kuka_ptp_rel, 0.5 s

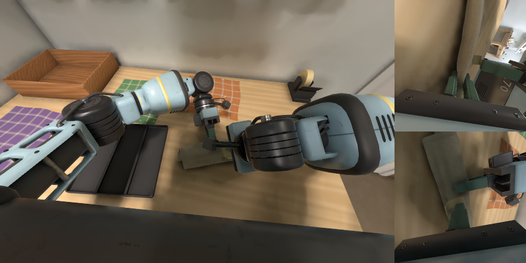R joints 119 32 -94 137 57 -88 -1, 418 -73 60, 45 13 -88, 85 26 47, 0. L joints 104 6 -85 60 128 -101 -14, 435 -28 23, -79 -28 -55, -52 -19 83, 15. Torso joints 343. Base. Head 5 55. Camera 207 6 432, 57 5 -82, 9 -100 0

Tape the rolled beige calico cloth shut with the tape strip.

R: PTP_REL {A1 -0.64, A2 -0.15, A3 -0.50, A4 -0.63, A5 -1.09, A6 0.46, A7 -0.17}
R: GRIP(0.3)
L: PTP_REL {A1 0.00, A2 -0.03, A3 0.00, A4 -0.05, A5 0.00, A6 -0.01, A7 -0.01}
L: GRIP(11.0)
